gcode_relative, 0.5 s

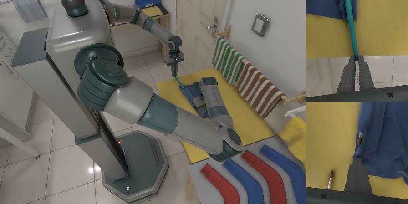R 510 -88 774, 0 0 -100, 100 9 0, 0. L 485 287 797, 0 0 -100, -100 -9 0, 9. Base. Camera 132 -585 1641, 12 63 -77, 95 -30 -9

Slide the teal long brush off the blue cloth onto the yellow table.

T2 G91 G1 X-0.9 Y12.1 Z0.2 A0.0 B0.0 C0.0 S5.9
